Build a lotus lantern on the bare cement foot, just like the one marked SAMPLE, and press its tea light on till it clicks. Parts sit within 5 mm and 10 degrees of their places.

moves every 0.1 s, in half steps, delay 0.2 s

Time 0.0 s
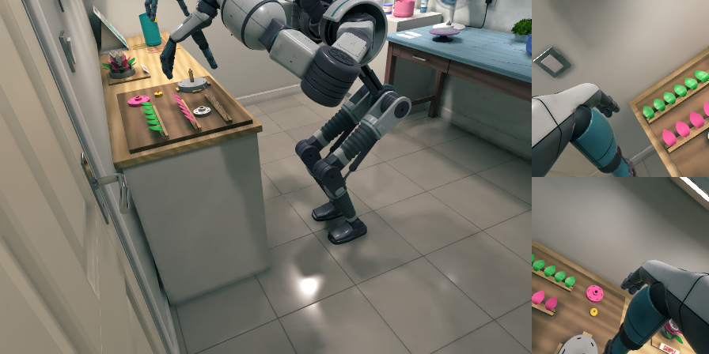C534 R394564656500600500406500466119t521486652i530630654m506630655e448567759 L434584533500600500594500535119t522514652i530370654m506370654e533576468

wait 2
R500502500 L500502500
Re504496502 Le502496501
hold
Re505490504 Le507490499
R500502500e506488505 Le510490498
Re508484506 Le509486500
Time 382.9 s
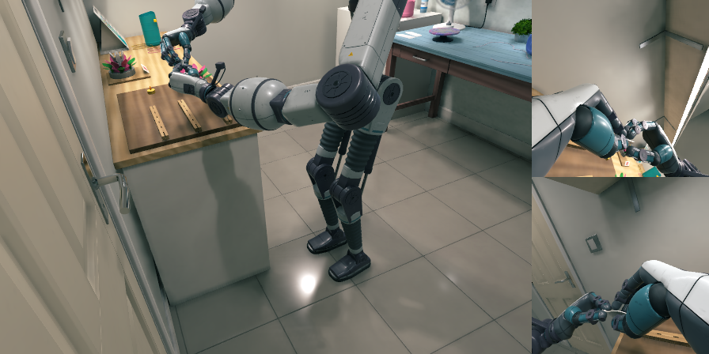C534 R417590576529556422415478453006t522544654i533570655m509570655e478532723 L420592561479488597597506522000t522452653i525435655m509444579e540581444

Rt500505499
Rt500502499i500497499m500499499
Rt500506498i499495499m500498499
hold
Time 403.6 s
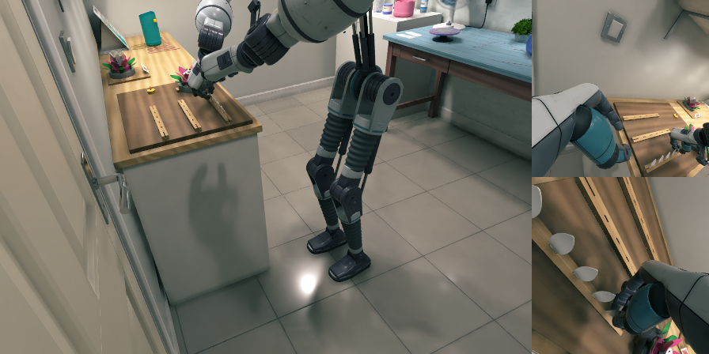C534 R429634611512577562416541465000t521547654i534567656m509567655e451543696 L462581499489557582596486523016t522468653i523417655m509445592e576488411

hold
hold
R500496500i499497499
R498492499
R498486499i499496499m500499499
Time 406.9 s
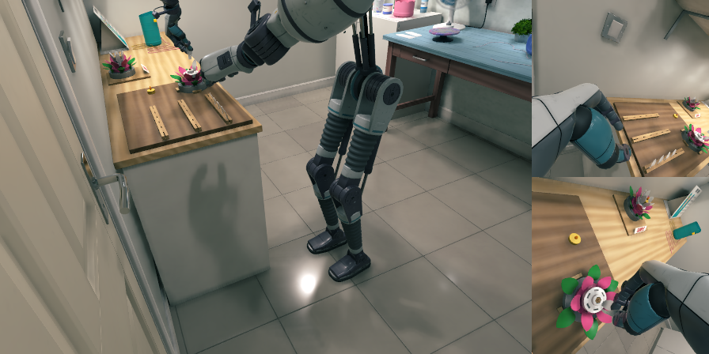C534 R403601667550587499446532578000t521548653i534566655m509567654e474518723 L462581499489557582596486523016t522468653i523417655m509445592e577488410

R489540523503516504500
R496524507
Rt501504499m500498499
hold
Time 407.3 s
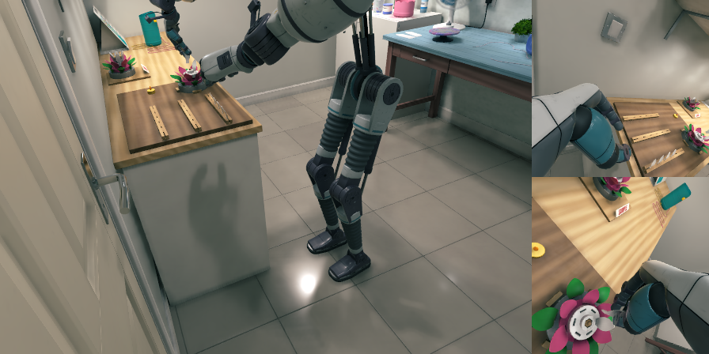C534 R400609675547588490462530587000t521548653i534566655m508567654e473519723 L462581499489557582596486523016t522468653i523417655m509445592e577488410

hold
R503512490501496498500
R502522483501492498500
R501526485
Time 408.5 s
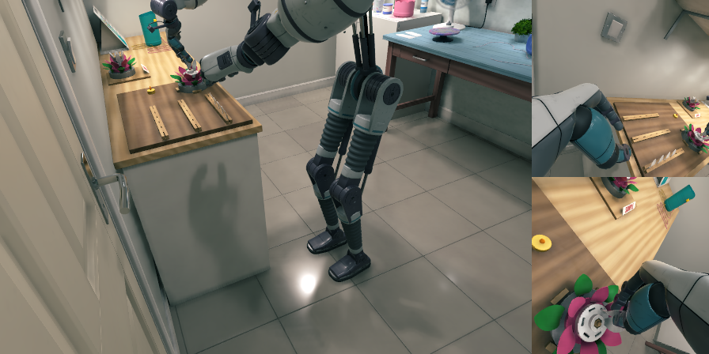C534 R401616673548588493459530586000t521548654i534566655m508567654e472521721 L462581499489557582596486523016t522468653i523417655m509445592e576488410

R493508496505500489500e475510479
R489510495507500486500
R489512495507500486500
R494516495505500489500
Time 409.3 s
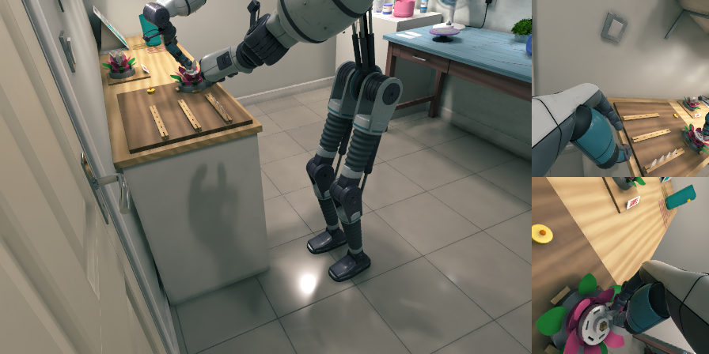C534 R399619672558581498463529588000t521548654i534566655m508567654e464526715 L462581499489557582596486523016t522468653i523417655m509445592e576488411

hold
hold
Rt500503499i500499500
Rt500501500m500499500
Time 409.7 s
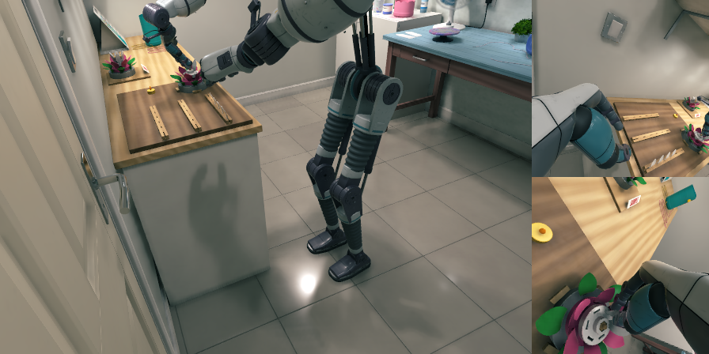C534 R399619672558581498463529588000t521548654i534566655m508567654e464526714 L462581499489557582596486523016t522468653i523417655m509445592e577488411

Rt500499500i500500499m500501500
Ri500501500
Rt500499500m500501500
Rt500499500i500502500m500502500
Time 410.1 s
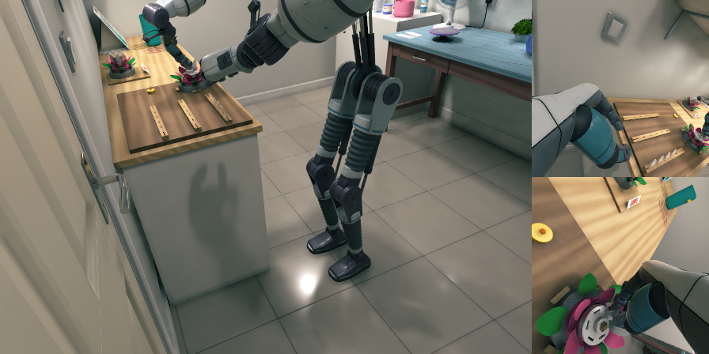C534 R399619672558581498463529588000t521547654i534566654m508567654e464526714 L462581499489557582596486523016t522468653i523417655m509445592e576488411

Rt500497500i500503500m500503500
Rt500494500i500507500m500507500
Ri500507500m500507500
hold
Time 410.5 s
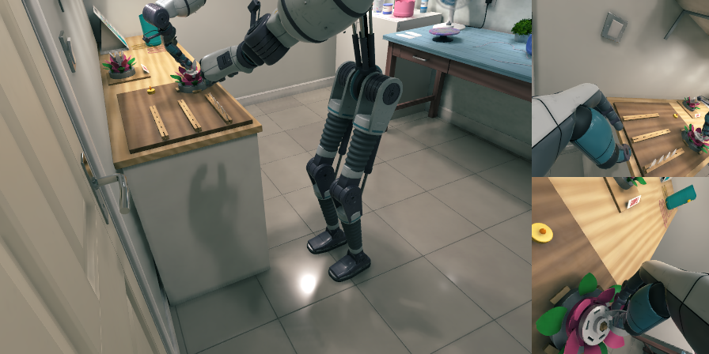C534 R399619672558581498463529588005t521545654i534569655m508570654e464526715 L462581499489557582596486523016t522468653i523417655m509445592e577488411

hold
Ri500501500
hold
hold
R496494500
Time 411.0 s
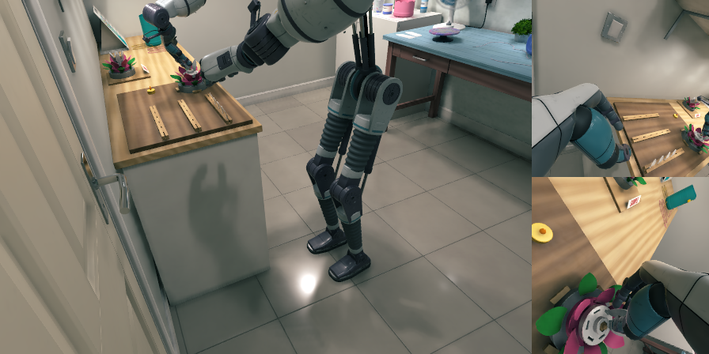C534 R399619672558581498463529588015t521541654i534576655m509576654e464526715 L462581499489557582596486523016t522468653i523417655m509445592e577488411

R491486500
R484470501
R481456497500498500500
R488438483500490500500
R502430465498480499500
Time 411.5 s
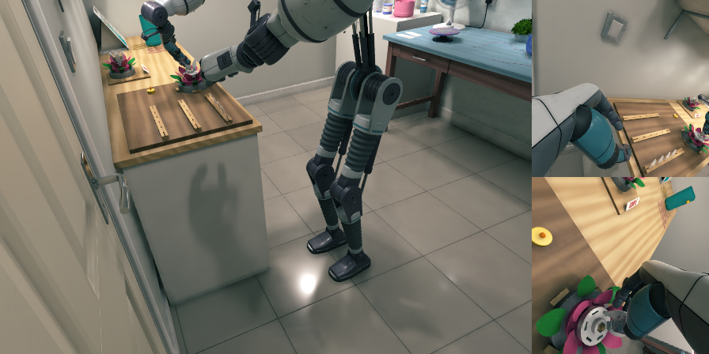C534 R397615672558581498463529588015t521540654i534576655m509576654e464525714 L462581499489557582596486523016t522468653i523417655m509445592e577488411

R523438435499464497500
R542454409497452496500
R552476390497442496500e486500488
R555490384497438496500e477504480
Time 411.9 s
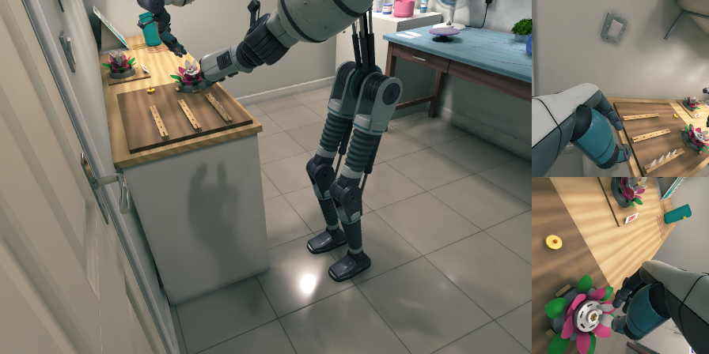C534 R398602663558581508447530579015t521540654i534576655m509576654e463523714 L462581499489557582596486523016t522468653i523417655m509445592e576488411

R557498379496436494500e470512470
R559500380496436494500e467518464
R560502382496436494500e466520461
R562504383499436493500e458524453
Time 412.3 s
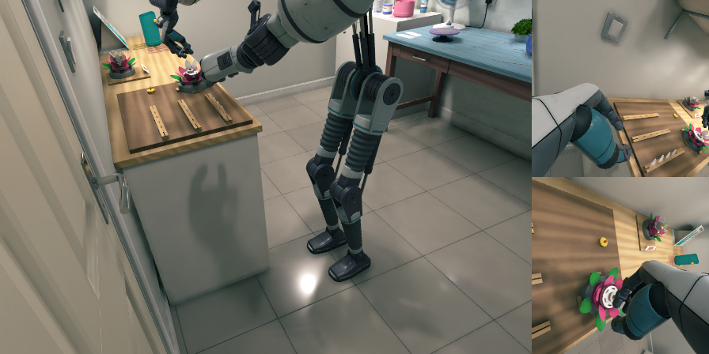C534 R410599640551580532418533548015t521540654i534576655m509576654e457525709 L462581499489557582596486523016t522468653i523417655m509445592e577488411

R560500382499436493500e456522445
R561502385499438493500e455524438
R560506387499440493500e457526434
R559518393499442493500e458530431
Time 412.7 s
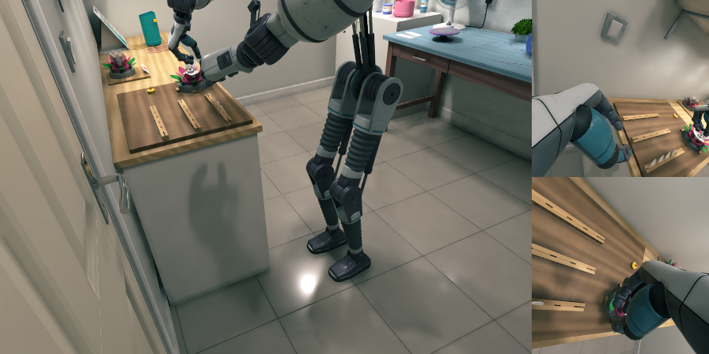C534 R422600617534578552407537505015t521540654i534576655m509576654e448530697 L462581499489557582596486523016t522468653i523417655m509445592e576488411

R547544414500452496500e467534439
R533572438499464497500e479542452
R519596467499480497500e493546470
R506606487e504544482
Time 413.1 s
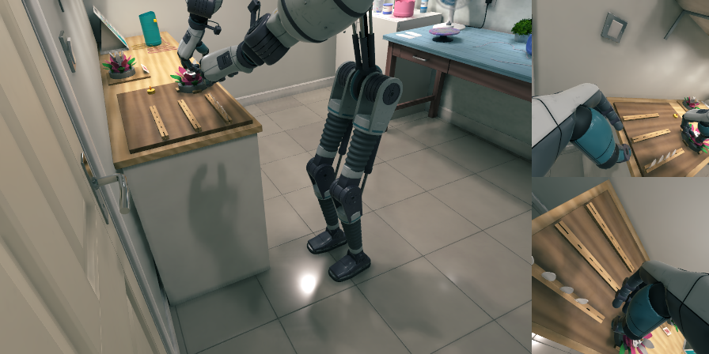C534 R432606597515577562413540471015t521540654i534576655m509576654e441537684 L462581499489557582596486523016t522468653i523417655m509445592e576488411

R500588500e508534493
R499560502e508522497
R501532503
hold
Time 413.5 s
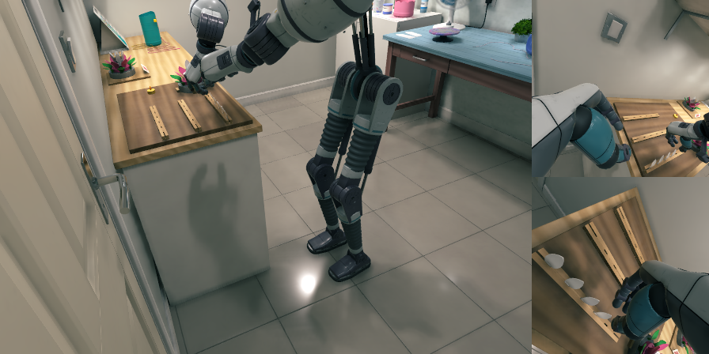C534 R433624594512577563416541466015t521540654i534576655m509576654e442545681 L462581499489557582596486523016t522468653i523417655m509445592e576488411

hold
hold
R500506504
R503510508
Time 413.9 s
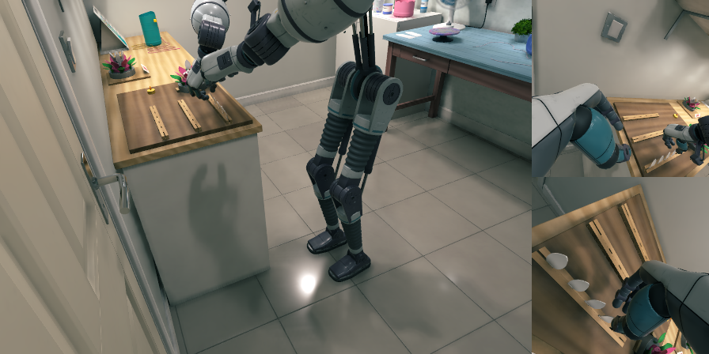C534 R433627594512577562415541466015t521540654i534576655m509576654e442545681 L462581499489557582596486523016t522468653i523417655m509445592e577488411

R505518513500498500500
R505522516
R505524518
R505522518
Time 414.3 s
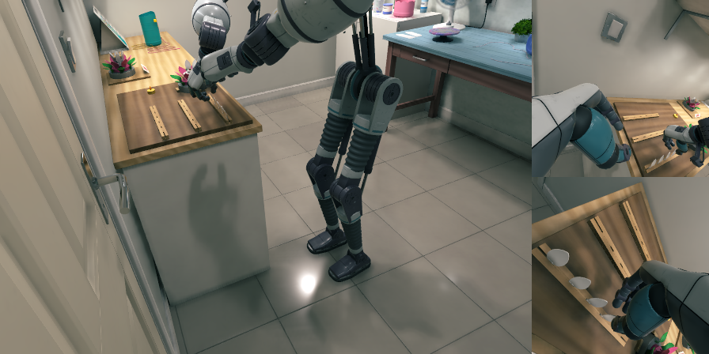C534 R434629596512577562416541465015t521540654i534576655m509576654e443546683 L462581499489557582596486523016t522468653i523417655m509445592e577488411

R503518513
R501512507
hold
hold
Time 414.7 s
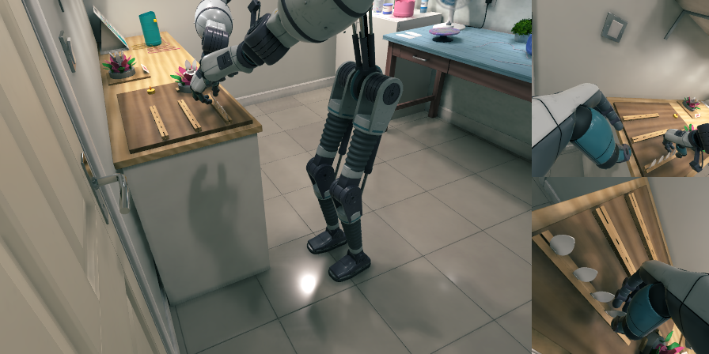C534 R434634599512577562416541465015t521540654i534576655m509576654e445547685 L462581499489557582596486523016t522468653i523417655m509445592e577488411

Rt500504500i500498500
Rt500507500i500495500m501496501
Ri500495500
Rt500506499i500495500m500495500
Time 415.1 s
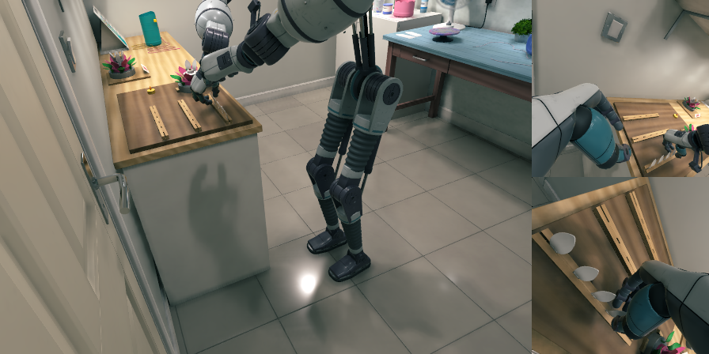C534 R434634599511577562416541465011t521544654i534574655m509576654e445547685 L462581499489557582596486523016t522468653i523417655m509445592e577488411

Rt500506500i500495500m500494500
Rt500501500i500494500m500494500
Rm500494500
Rt501506498i499499499m500499499
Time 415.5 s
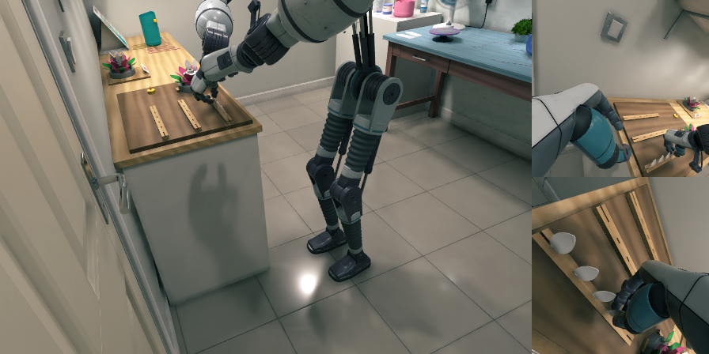C534 R435634599511577562416541465000t521548654i534568655m509568655e445547685 L462581499489557582596486523016t522468653i523417655m509445592e577488411

Rt501511497i499498498m500499498
hold
hold
R498496499t501508498
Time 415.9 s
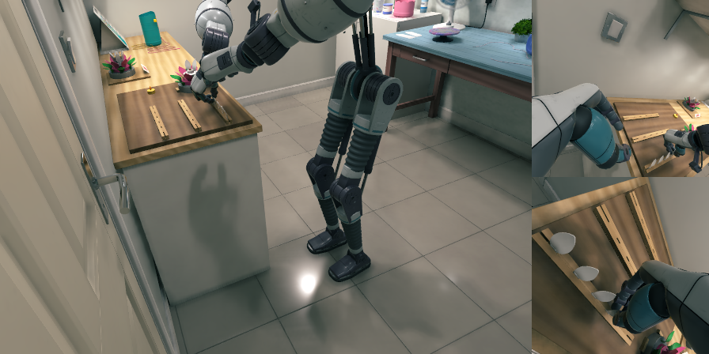C534 R435634599512577562416541465000t521549654i534567654m509567654e445547685 L462581499489557582596486523016t522468653i523417655m509445592e576488411

R498492499
R498488499m499498499
R498482499
R498470499
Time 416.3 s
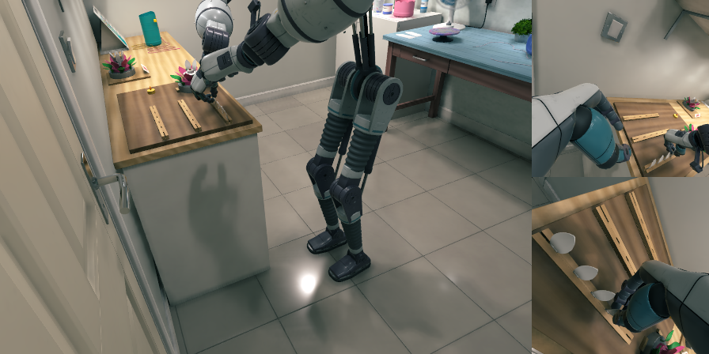C534 R435633599511577562416541465000t521550654i534568654m509568654e445546686 L462581499489557582596486523016t522468653i523417655m509445592e577488411

R500458500
R500442500e495472506
R500432500e494468508
R500436500e495472506
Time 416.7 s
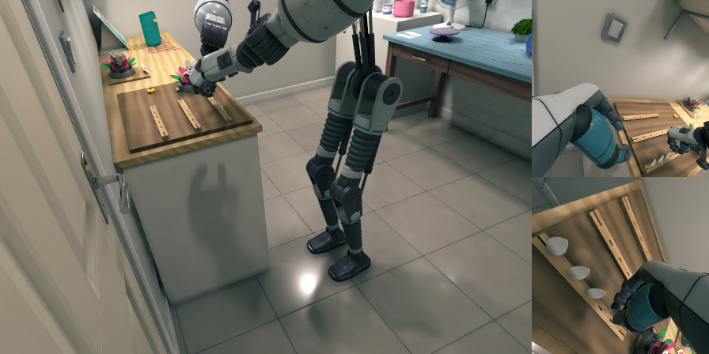C534 R434624599511578562416541465000t521550654i534568654m509568654e445543687 L462581499489557582596486523016t522468653i523417655m509445592e577488411

R502452501e496482505
R500474500
R500490500
hold
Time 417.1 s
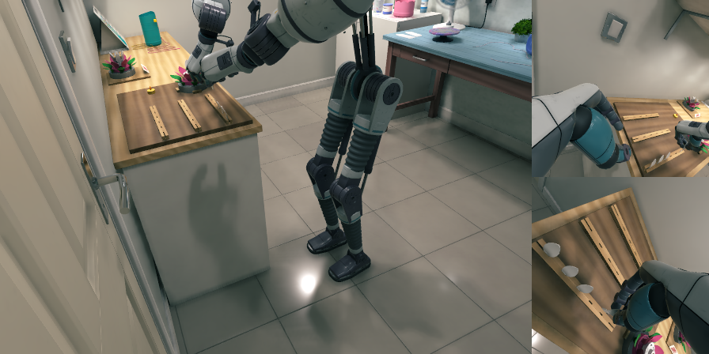C534 R434614599511578562416540464000t521550654i534568654m509568654e444538688 L462581499489557582596486523016t522468653i523417655m509445592e576488411

hold
R496482503500502500500
R493462510t500506498i499496499
R479442534497506501500
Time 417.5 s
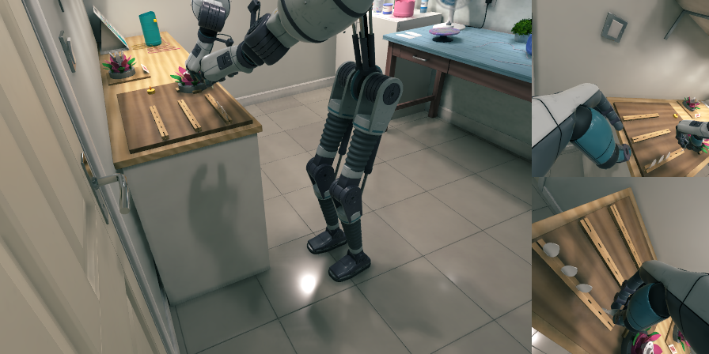C534 R434613599512577562416541465000t521550654i534568654m509568654e444538688 L462581499489557582596486523016t522468653i523417655m509445592e576488411

R464438560496512500500
R444450591494520499500
R433472610491524500500e568446593
R427490622491526500500e574448590
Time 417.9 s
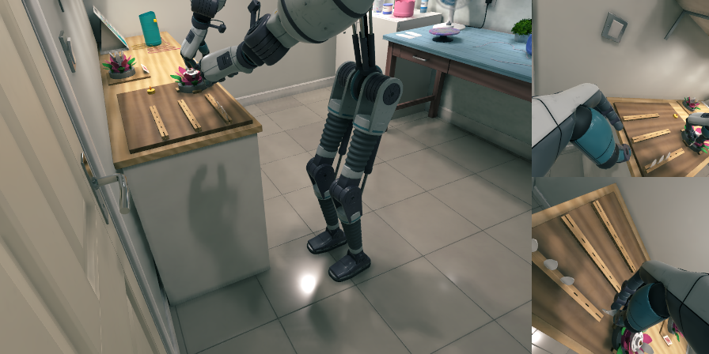C534 R427601610516579559413539471000t521550654i534567654m509568654e450530700 L462581499489557582596486523016t522468653i523417655m509445592e577488410

R424496623492526503500t500506498i499498499m500498499
R423498625492526503500
R424498623491526505500
R424498623491524505500i500497499
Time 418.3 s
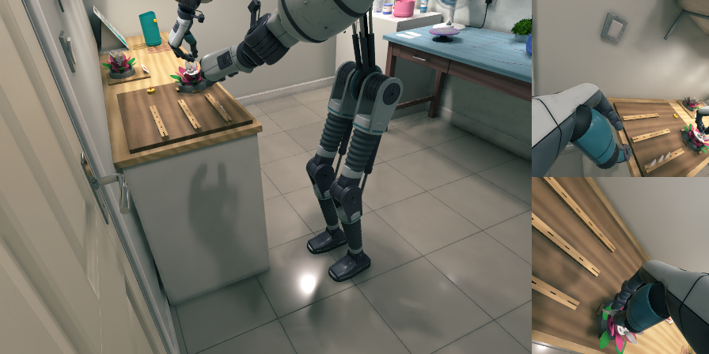C534 R412600635526583550409538485000t521550654i533567654m509568654e465521717 L462581499489557582596486523016t522468653i523417655m509445592e577488410

R428504620493524505500t500507498
R436520609493522505500
R446536587494518504500
R466544555496510503500
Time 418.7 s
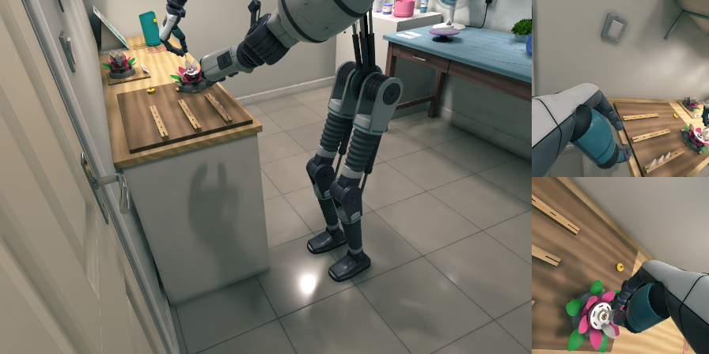C534 R398601659532586539406535500000t521550653i534567654m509568654e476516725 L462581499489557582596486523016t522468653i523417655m509445592e577488410

R482540527498504504500
R494524508
R500508500501500503500t500506498
Rt500505499i499498500m500498500
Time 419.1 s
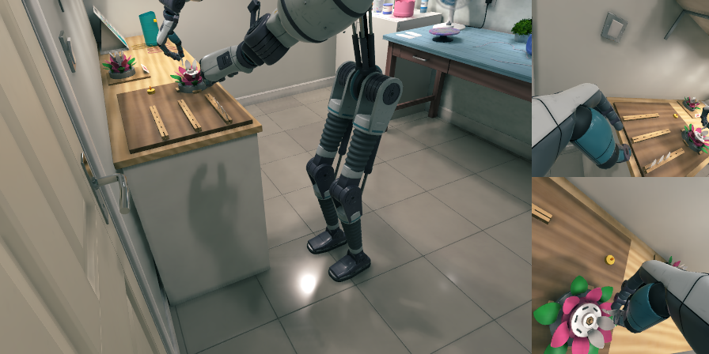C534 R393609667533587536406534504000t521550653i534567654m509568654e477516725 L462581499489557582596486523016t522468653i523417655m509445592e576488411

hold
R500502500
R504512495502504501500t500505498
R511520492503508504500
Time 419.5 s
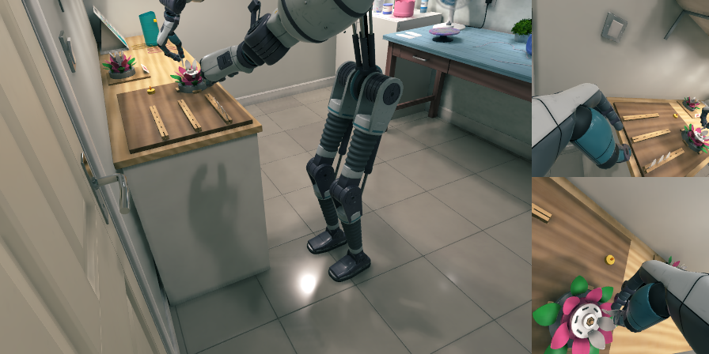C534 R393609667533587536406533504000t521550654i534567655m509568655e477516725 L462581499489557582596486523016t522468653i523417655m509445592e577488411

R510524494503508504500
R505522498
R501516498500500500500
R500512500
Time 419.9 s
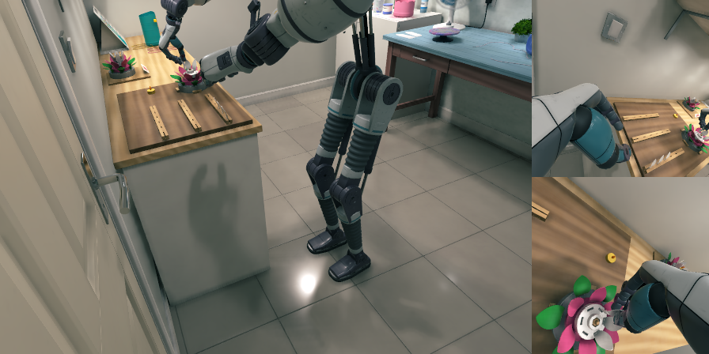C534 R394613666533587536406532509000t521549653i533567655m509568655e476518724 L462581499489557582596486523016t522468653i523417655m509445592e576488411

R501508503
R500506504
R500506504
R501506503
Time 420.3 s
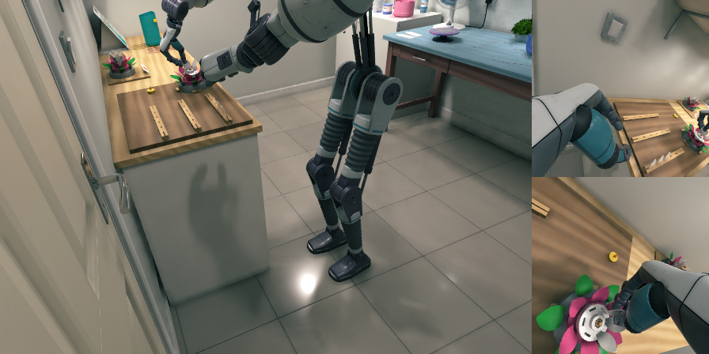C534 R394615667533587536406532509000t521549653i533567655m509568655e476518724 L462581499489557582596486523016t522468653i523417655m509445592e576488411

R501508498507500499500
R499508493514500498500
R499512488516500499500e468514475
R499514488516500499500i500497499
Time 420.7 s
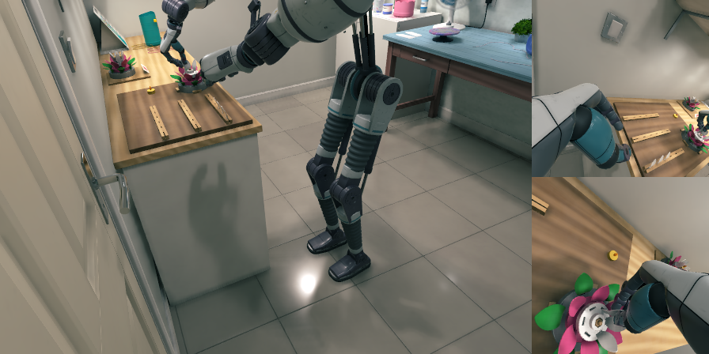C534 R395617666533585540406532510000t520550653i533567655m509569655e474520723 L463581499489557582596486523016t522468653i523417655m509445592e577488411

R498512490512500499500t501506498m500497498
R500512496507500499500
R500508500504500500500
R502504501t502506499
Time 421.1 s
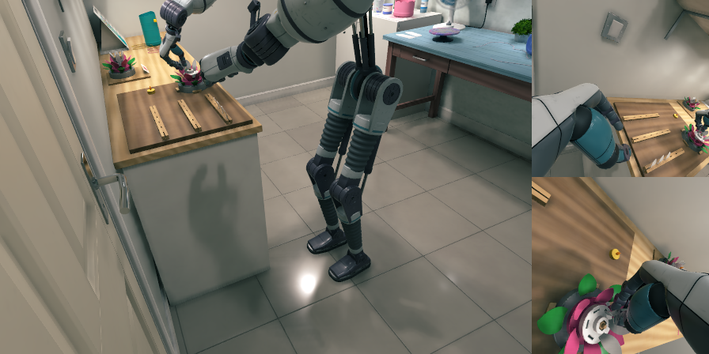C534 R394619665534582547406532513000t519550653i534566655m509569655e469522719 L462581499489557582596486523016t522468653i523417655m509445592e576488411

Ri499498499
hold
hold
R502498501
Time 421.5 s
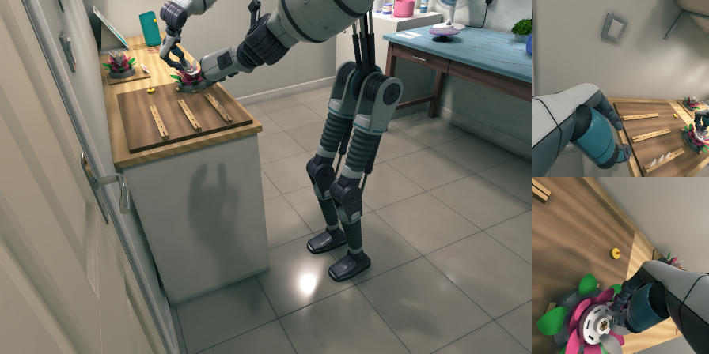C534 R394619665534581548406531513000t519550654i534567655m509569654e468522719 L462581499489557582596486523016t522468653i523417655m509445592e576488411

R502490501
R499480502
R497472501
R493466501
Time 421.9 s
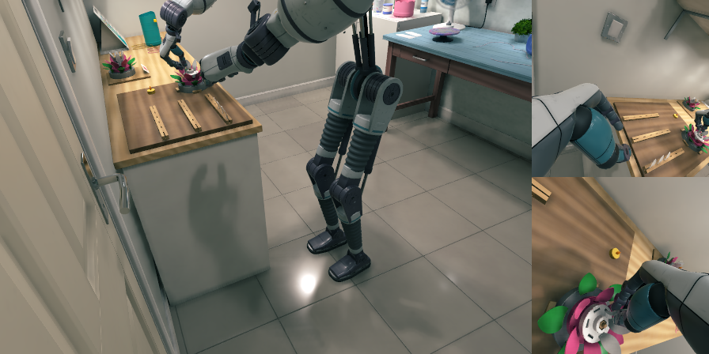C534 R394617665534581548406531513000t520550654i534567655m509569654e469521719 L462581499489557582596486523016t522468653i523417655m509445592e576488411

R487466500
R484470501
R488480501
R493488501t503506498
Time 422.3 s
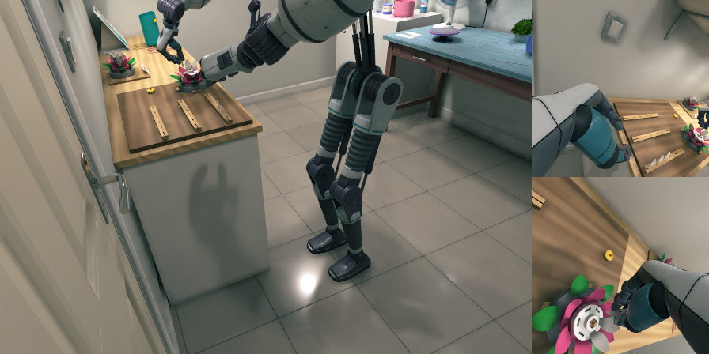C534 R392610665534581548406531513000t520550654i534567655m509569654e469520720 L462581499489557582596486523016t522468653i523417655m509445592e577488411

hold
hold
hold
R504502502495500502500
R505504503488500505500
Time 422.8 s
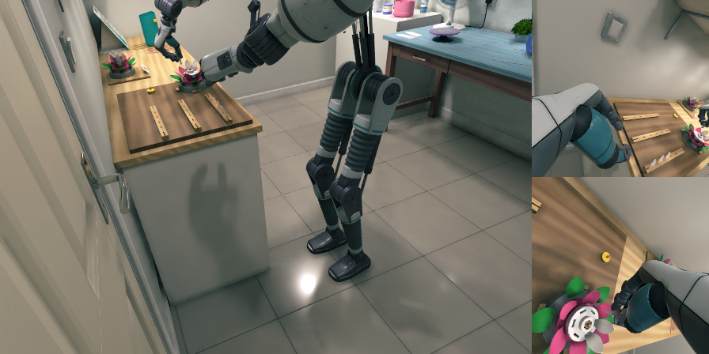C534 R391609665534581548406531513000t520550653i534567655m509569654e469520720 L462581499489557582596486523016t522468653i523417655m509445592e577488411

R510506507480500510500
R513508509473500514500
R512506508476500513500
R509506504482502509500
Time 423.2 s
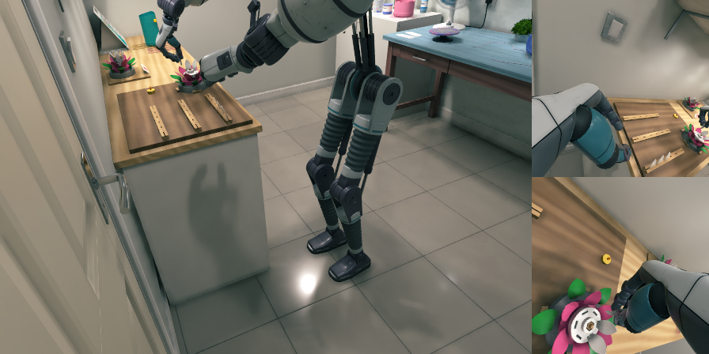C534 R392610666530587539405528510000t520550653i534567655m509569654e476517725 L462581499489557582596486523016t522468653i523417655m509445592e577488410

R504504500488502505500
R500502500495500502500
hold
hold
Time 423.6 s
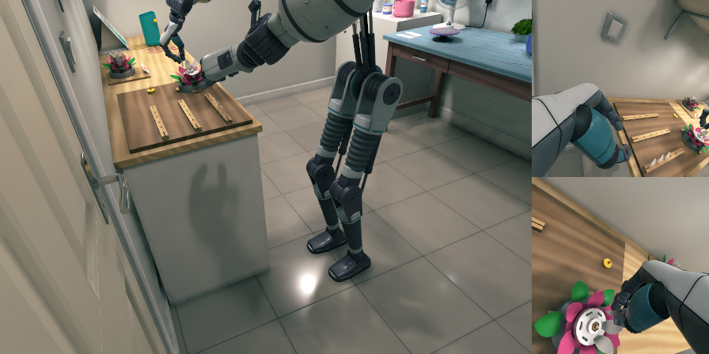C534 R394611666525592529403523508000t520550653i534567655m509569654e481514728 L462581499489557582596486523016t522468653i523417655m509445592e577488411

R507510499499502502500
R512520499501504503500
R510524498502504501500
R504522497
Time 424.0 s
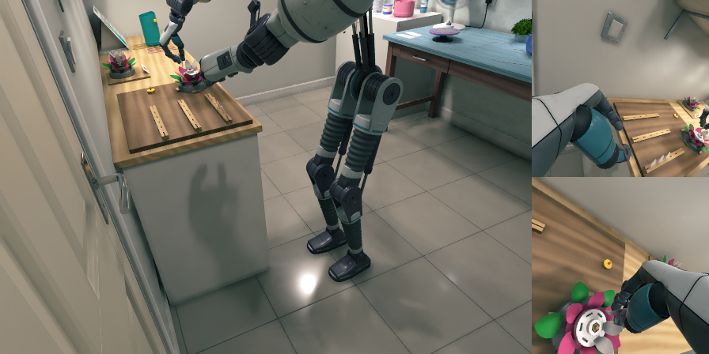C534 R395612666524593529403523508000t520550653i534567655m509569654e481515728 L462581499489557582596486523016t522468653i523417655m509445592e576488411

R501516498
R500512500
R500508504
R502506505
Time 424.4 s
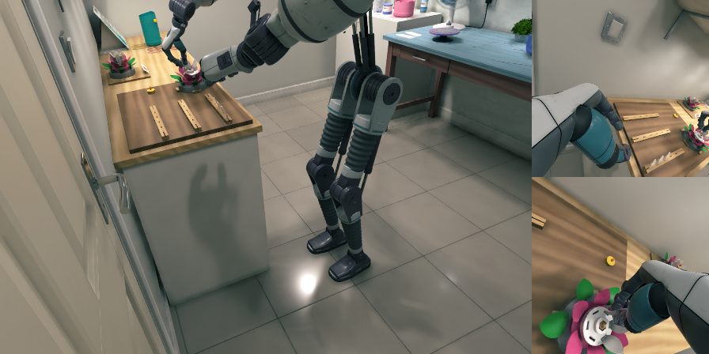C534 R395616665525592529403523510000t520550653i534567655m509569654e480516727 L462581499489557582596486523016t522468653i523417655m509445592e576488411

R499504506
R500506504
R499508497507500499500
R500508491514500498500
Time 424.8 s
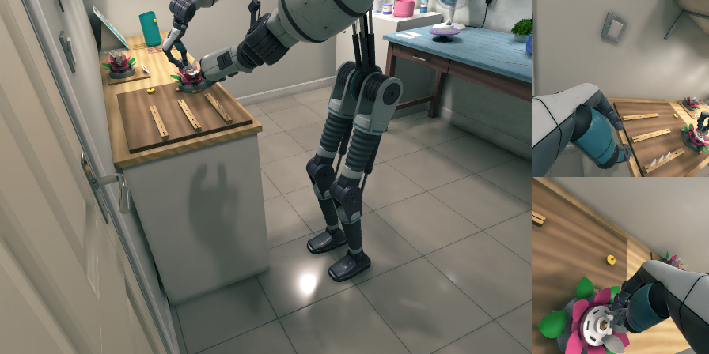C534 R395618666524592529403523510000t520550653i534567655m509569654e480516727 L462581499489557582596486523016t522468653i523417655m509445592e577488411

R499510488516500499500
R499514488516500499500
R499514493513500497500
R501512494508500497500
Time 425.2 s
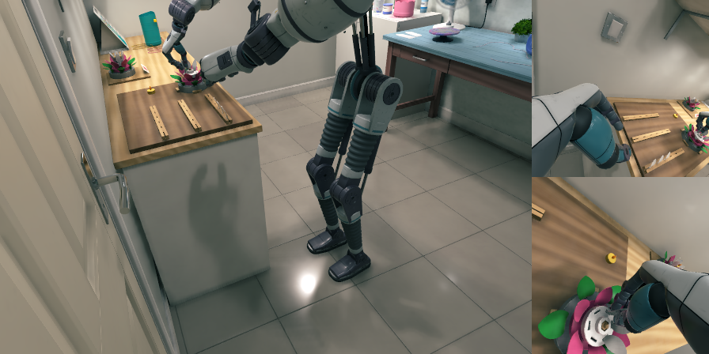C534 R395619665525589537403522512000t520550653i534567655m509569654e475519724 L462581499489557582596486523016t522468653i523417655m509445592e576488411

R501506498504500500500
R501502498
hold
hold
